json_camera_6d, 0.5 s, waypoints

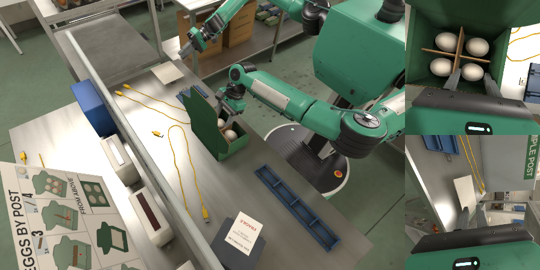R -96 -378 1070, -74 67 5, -37 -34 -86, 17. L 75 -55 887, -29 71 64, -56 -67 49, 57. Base. Camera 726, -2 -59 -81
{"right": {"position": [-0.096, -0.378, 1.070], "rotation": [0.560, 0.659, -0.502, -0.371, -0.342, -0.863], "gripper": 0.017}, "left": {"position": [0.075, -0.055, 0.887], "rotation": [-0.776, 0.218, -0.592, -0.562, -0.665, 0.491], "gripper": 0.057}, "base": [0.000, 0.000, 0.000]}

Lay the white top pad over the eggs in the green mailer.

{"right": {"position": [-0.103, -0.356, 1.092], "rotation": [0.568, 0.659, -0.493, -0.409, -0.294, -0.864], "gripper": 0.021}, "left": {"position": [0.070, -0.068, 0.861], "rotation": [-0.779, 0.204, -0.593, -0.554, -0.668, 0.497], "gripper": 0.057}, "base": [0.000, 0.000, 0.000]}
